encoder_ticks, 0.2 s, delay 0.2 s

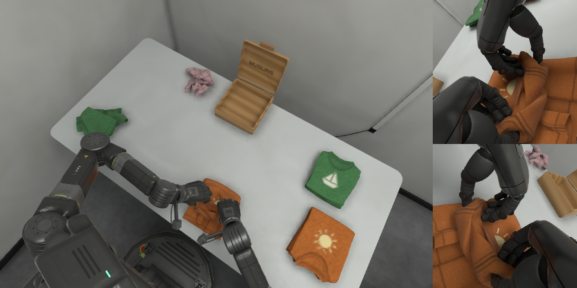R joints 34 40 -38 132 44 -81 15, 393 -110 48, 0 0 -100, 72 69 0, 23, tips 15 28 124, 21 65 125, 4 65 125, -13 66 122, -28 68 109. L joints 71 31 -83 127 37 -76 56, 385 -6 47, 0 0 -100, -77 64 0, 23, tips 15 -28 125, 21 -65 125, 4 -65 125, -12 -66 121, -28 -68 109. Torso joints 190. Base. Camera 248 -186 1072, 33 23 -91, 55 -83 -1
2440,2506,1620,3552,2554,1125,2222,23,15,28,124,21,65,125,4,65,125,-13,66,122,-28,68,109,2861,2398,1098,3497,2464,1184,2682,23,15,-28,125,21,-65,125,4,-65,125,-12,-66,121,-28,-68,109,190,0,0,2048

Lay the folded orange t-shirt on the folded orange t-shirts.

2448,2504,1622,3556,2560,1116,2226,30,15,24,124,21,69,125,4,69,125,-13,69,122,-28,72,109,2867,2396,1103,3499,2471,1178,2682,30,15,-24,125,21,-69,125,4,-69,125,-12,-69,121,-28,-72,109,190,0,0,2048
